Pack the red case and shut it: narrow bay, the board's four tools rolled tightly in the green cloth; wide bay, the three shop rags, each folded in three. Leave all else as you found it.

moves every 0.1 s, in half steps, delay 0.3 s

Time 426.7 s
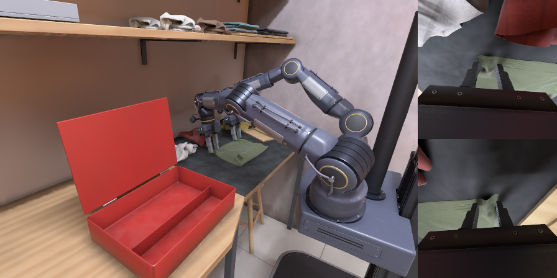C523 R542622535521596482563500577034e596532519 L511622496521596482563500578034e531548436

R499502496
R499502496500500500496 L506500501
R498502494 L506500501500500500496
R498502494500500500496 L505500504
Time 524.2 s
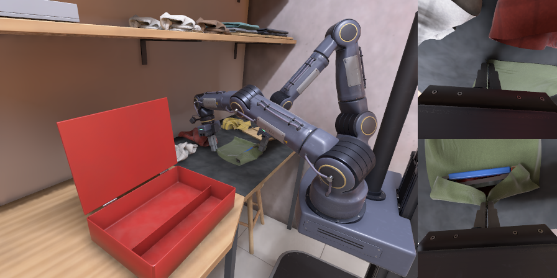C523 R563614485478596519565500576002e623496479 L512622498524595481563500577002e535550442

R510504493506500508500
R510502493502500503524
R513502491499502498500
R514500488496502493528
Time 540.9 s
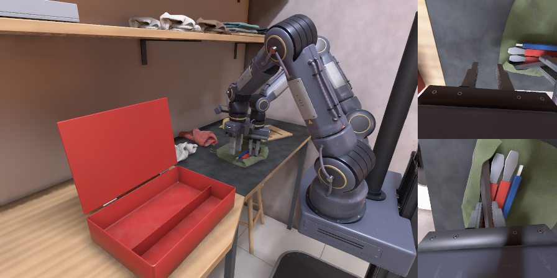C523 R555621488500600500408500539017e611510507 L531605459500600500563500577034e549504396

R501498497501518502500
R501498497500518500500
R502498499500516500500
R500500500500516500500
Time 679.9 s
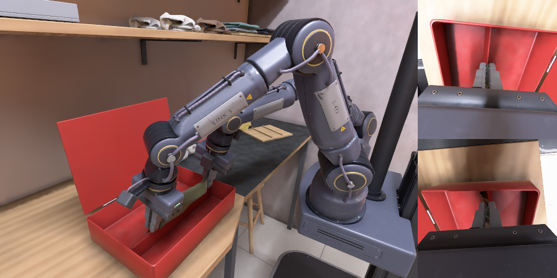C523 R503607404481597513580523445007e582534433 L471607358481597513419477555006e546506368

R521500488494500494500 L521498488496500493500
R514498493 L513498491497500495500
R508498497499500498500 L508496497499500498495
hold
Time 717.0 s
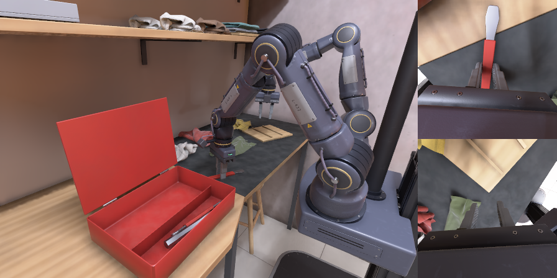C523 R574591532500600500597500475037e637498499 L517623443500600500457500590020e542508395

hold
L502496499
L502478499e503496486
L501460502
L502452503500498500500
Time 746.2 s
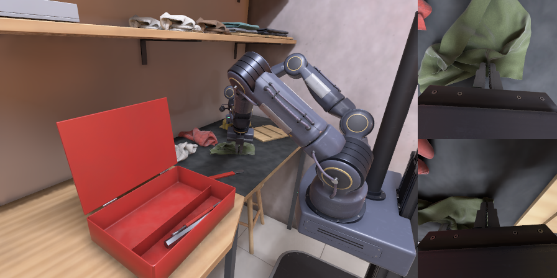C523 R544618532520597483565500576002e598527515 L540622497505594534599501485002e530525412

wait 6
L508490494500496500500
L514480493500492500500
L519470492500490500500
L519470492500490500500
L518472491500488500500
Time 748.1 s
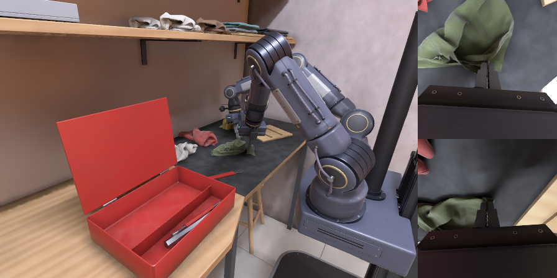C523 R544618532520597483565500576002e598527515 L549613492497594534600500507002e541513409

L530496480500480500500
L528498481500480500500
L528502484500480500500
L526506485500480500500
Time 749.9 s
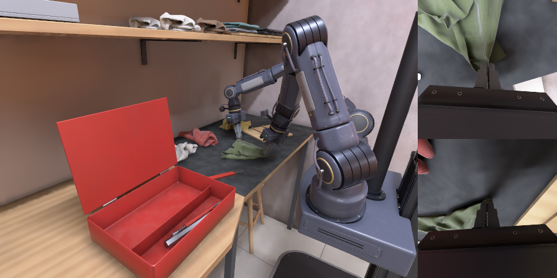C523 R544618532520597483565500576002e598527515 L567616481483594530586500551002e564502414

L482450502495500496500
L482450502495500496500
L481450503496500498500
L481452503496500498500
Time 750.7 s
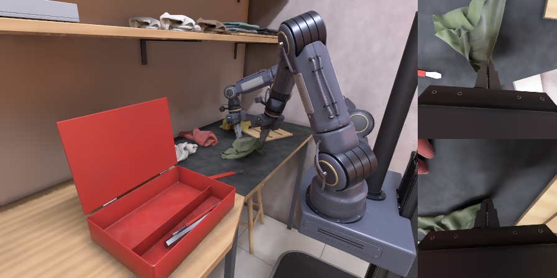C523 R544618532520597483565500576002e598527515 L561601483486596525586500551002e558501405

L465468509495500496500
L463468510496500498500
L465468512496500498500
L463468513496500498500
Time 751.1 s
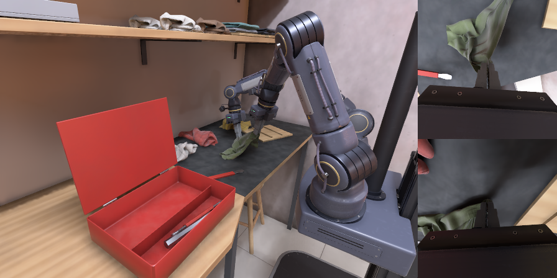C523 R544618532520597483565500576002e598527515 L554594485487597521586500551002e556501403

L462468511496500498500
L462468511496500498500
L465468512496498498500
R502500499 L466468511496498498500
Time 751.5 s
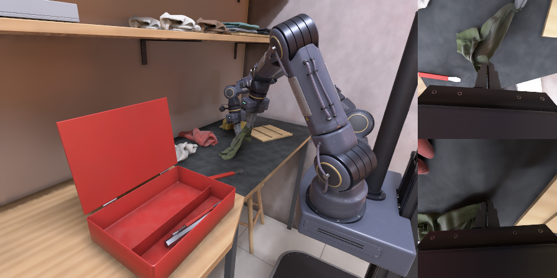C523 R544618532520597483565500576002e598527515 L547588487489598519586500551002e553503403

L477480506
L493492500498500501500
L501496497
L501496497
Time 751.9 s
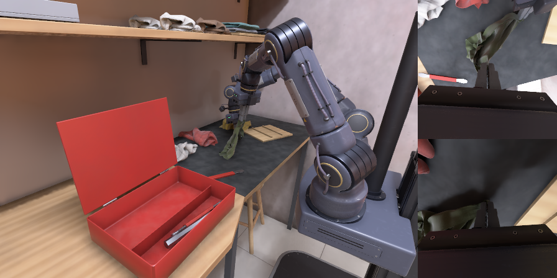C523 R544618532520597483565500576002e598527515 L539581491492598515586499551002e551505405

hold
hold
hold
hold
hold
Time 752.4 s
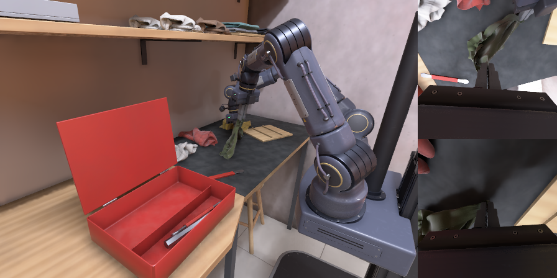C523 R544618531520597483565501576002e598527515 L538581491491598515586500551002e551505406

hold
L516512492503496501500
L532526486505492504500
L539534483506492506500e508492490
L540534485505492504500e507494493
L537536487507492503500
L537534487507492503500
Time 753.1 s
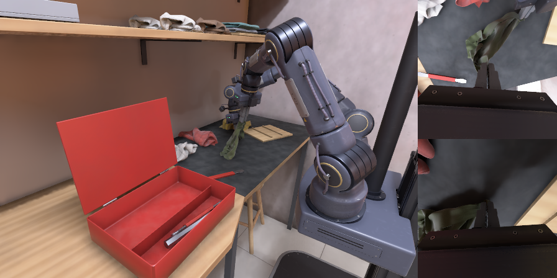C523 R544618532520597483565500576002e598527515 L541584490490598516585500553002e552504405

L539534486505492504500
L537534487505492504500
L533536488505492504500
L531536489504492502500
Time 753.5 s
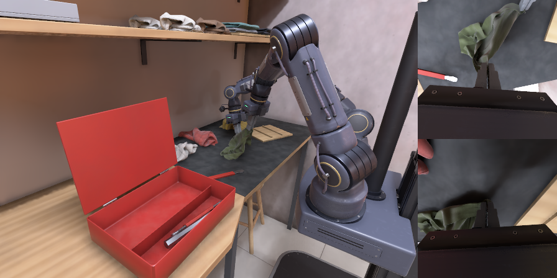C523 R544618532520597483565500576002e598527515 L548592487486597520582500558002e554503404

L529534490504492502500
L529534493504492502500
L526534492502492503500
L526534492502492503500
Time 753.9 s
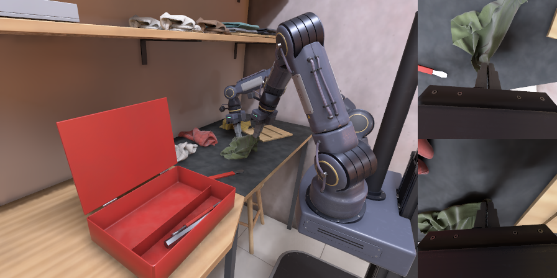C523 R544618532520597483565500576002e598527515 L555599485482596522578500562002e558501406

L528534491504492502500
L529534493504492502500
L526534492504492502500
L524534493502492503500
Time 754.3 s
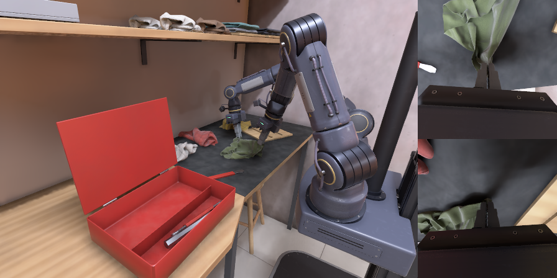C523 R544618532520597483565500576002e598527515 L561607484479595523574501567002e562501410

L520532494501492502500
L517528496501494502500
L512526497500494500500
L513522498502496499512
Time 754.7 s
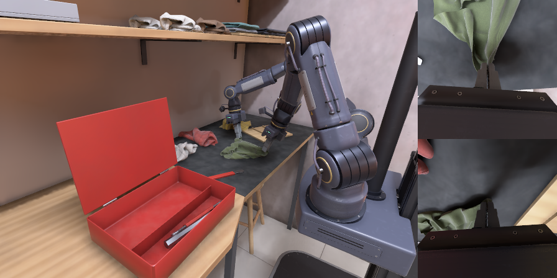C523 R544618532520597483565500576002e598527515 L566613483477594524571500570002e567502416

hold
hold
L501500497
hold
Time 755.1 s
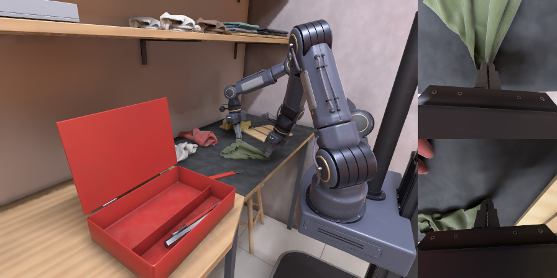C523 R544618532520597483565500576002e598527515 L569620482475594523568500574002e571503422

hold
hold
hold
hold
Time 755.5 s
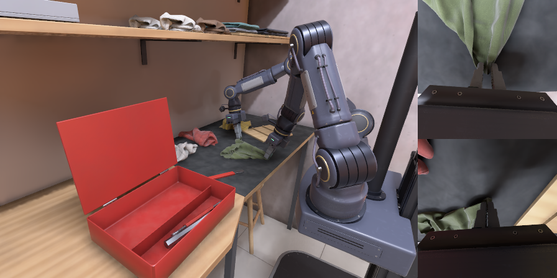C523 R544618532520597483565500576002e598527515 L569621482475594524568500574014e571503422

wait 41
L501498497500500500514
hold
hold
hold
L502496499
L503482498
L504466495
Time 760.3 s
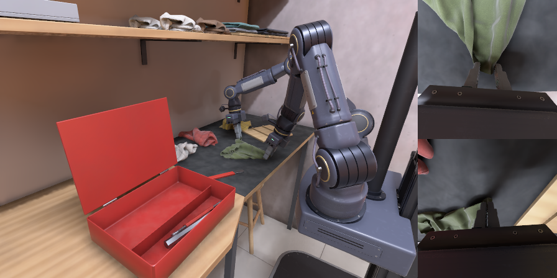C523 R544618532520597483565500576002e598527515 L569620482475594523568500574028e571503422

L503458493
L496462493499498498500
L473468496495498496500
L450472497492500491503
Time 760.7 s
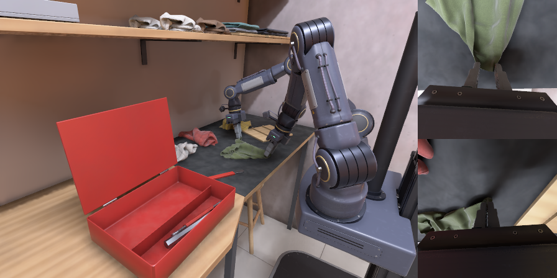C523 R544618532520597483565500576002e598527515 L570616482475594524568500574028e571502419

L435476496491500489500
L427476496489498488500
L427476499489498488500
L430476499489498488500
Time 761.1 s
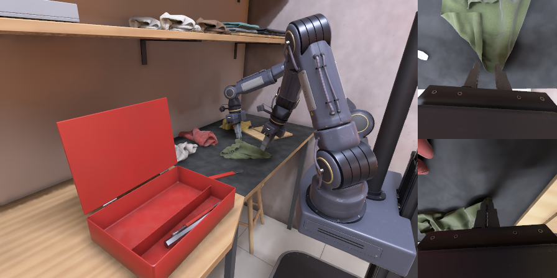C523 R544618532520597483565500576002e598527515 L563609481479596520567500574028e565501413

L427476496489498488500
L428478498489498488500
L428478497491498489500
L428478498491498489503e459526503
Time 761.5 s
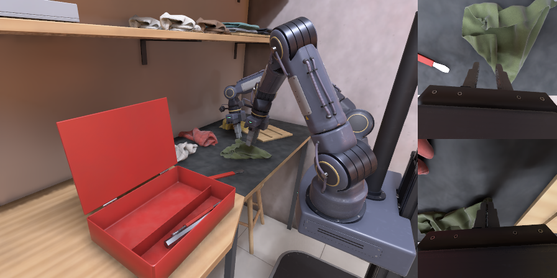C523 R544618532520597483565500576002e598527515 L547604481487599512566499575031e555504408

L427476496489500488500
L433478497491500489500
L458486499494498494500
hold
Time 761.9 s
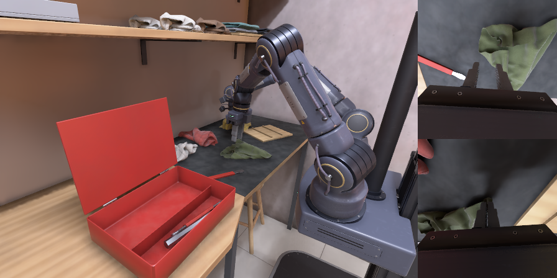C523 R544618532520597483565500576002e598527515 L532600481496600504565499576031e547508407

L502498499
hold
hold
hold
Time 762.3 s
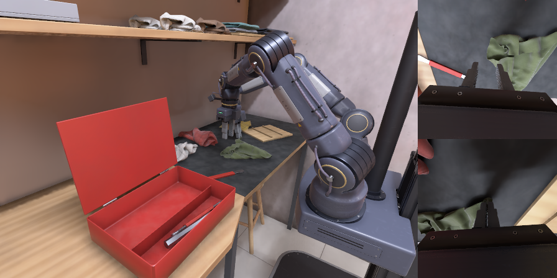C523 R544618532520597483565500576002e598527515 L524598481500600500564500576034e542512409

hold
hold
L500498500
hold
L502498499
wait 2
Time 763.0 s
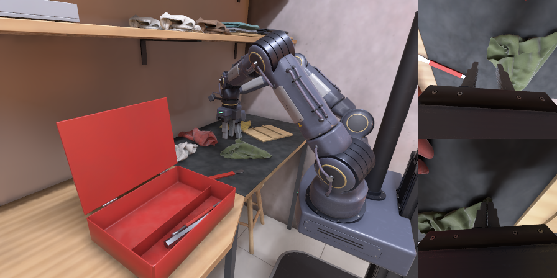C523 R544618532520597483565500576002e598527515 L524597481500600500564500577034e542511409

L510514508508500512500
L517528515517500522503
L524532518522500526500
L524530518523500528505
L524530518523500528500
L522530519522500526500
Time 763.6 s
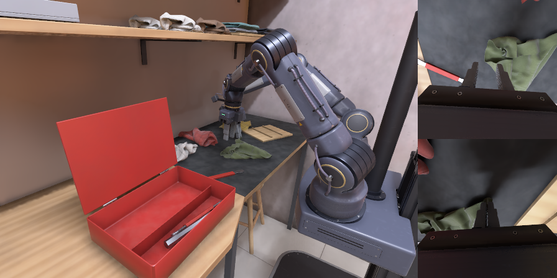C523 R544618532520597483565500576002e598527515 L526601483493600506564500576034e545510409

L518530517520500523500
L514528514517502518500
L508526512511502512500
L499526510507500507500
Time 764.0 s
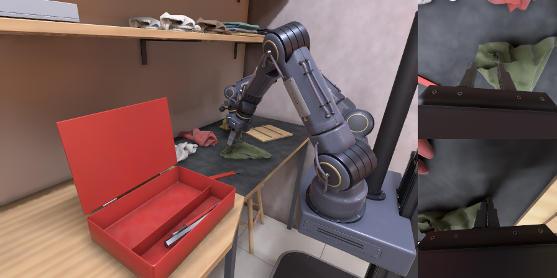C523 R544618532520597483565500576002e598527515 L531607487473594522564500577039e552506411

L496524508505500504500
L496524508503500505500
L496524508503500505500
L497522509503500505500
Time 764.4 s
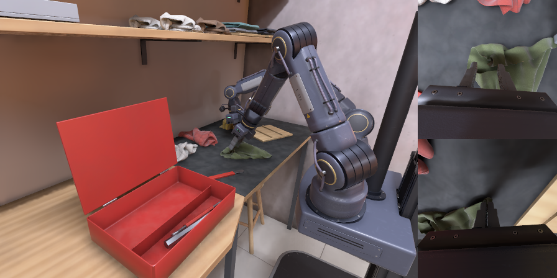C523 R544618532520597483565500576002e598527515 L532613490465589530565500576039e559505417

L498512504
L500504500
hold
hold
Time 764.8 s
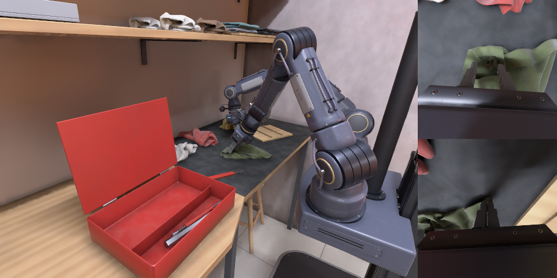C523 R544618532520597483565500576002e598527515 L531619492462587532565500576039e561507423

L502500499500500500492
hold
hold
L499498498
hold
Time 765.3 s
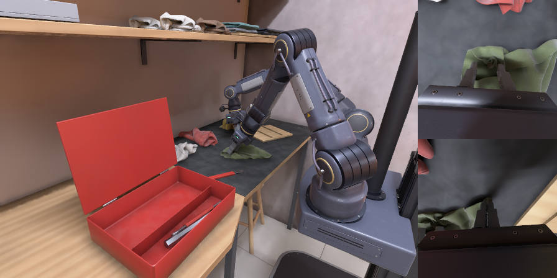C523 R544618532520597483565500576002e598527515 L531619492462587532565500576039e562508424

hold
hold
L502498499500500500491
hold
hold
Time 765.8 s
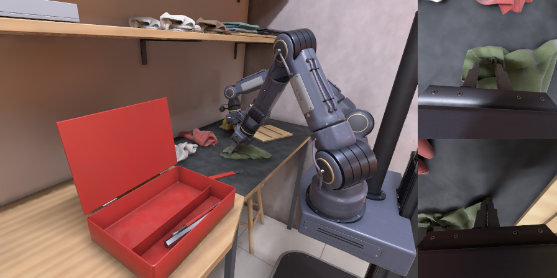C523 R544618532520597483565500576002e598527515 L531619492462587532565500576031e562508424

hold
L501498497500500500492
hold
hold
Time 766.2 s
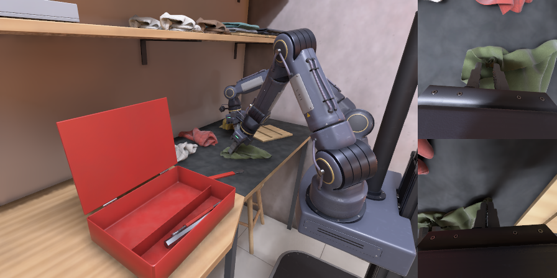C523 R544618532520597483565500576002e598527515 L531619492462587532565500576022e562508424

hold
L502500499503500501494
hold
L501500497500500500500
L501498497e488504496
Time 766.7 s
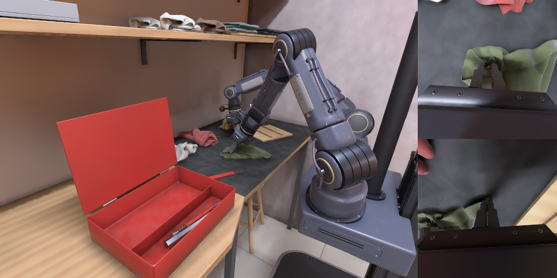C523 R544618532520597483565500576002e598527515 L531619492462587532565500576014e561508424

hold
hold
hold
L502498499500500500494
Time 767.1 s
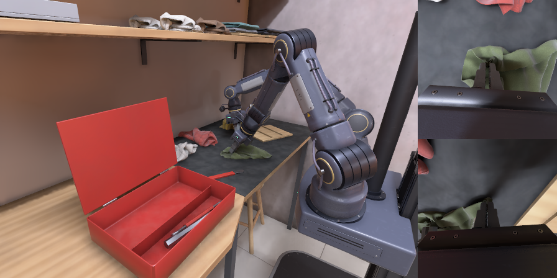C523 R544618532520597483565500576002e598527515 L531619492462587532565500576006e561508424

hold
hold
hold
hold
hold
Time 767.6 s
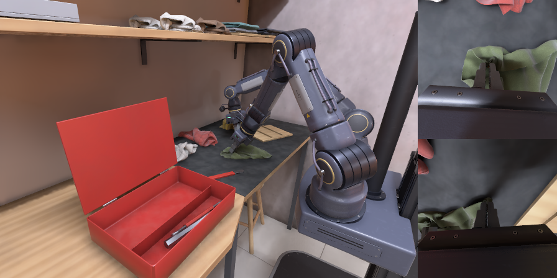C523 R544618532520597483565500576002e598527515 L531619492462587532565500576006e561508424

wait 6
L501488497493500493512
L499478496486500483524
L498472494483500478500
L499472496482500476536
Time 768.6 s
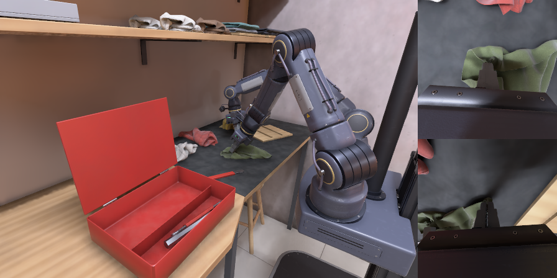C523 R544618532520597483565500576002e598527515 L531619492462587532565500576000e561508424

L501470494480500477500
L501472494481500479500
L502482496489500488500
L502492499497500495500
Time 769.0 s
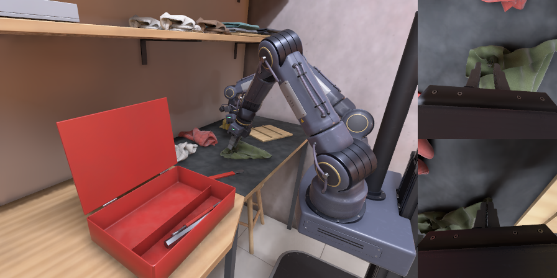C523 R544618532520597483565500576002e598527515 L530613491477595520565500576031e550510417

L502500499
hold
hold
hold
